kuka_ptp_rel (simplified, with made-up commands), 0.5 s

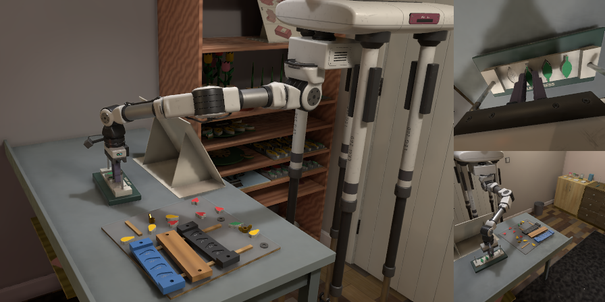R joints -9 93 108 69 -99 -74 -59, 815 -252 52, 0 0 -100, 2 -100 0, 13. Torso joints 680. Base. Camera 1135 1133 677, -45 -82 -35, -88 47 3

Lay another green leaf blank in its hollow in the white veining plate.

PTP_REL {A1 0.09, A2 -0.57, A3 0.16, A4 -0.21, A5 0.43, A6 0.34, A7 0.00}
GRIP(28.3)
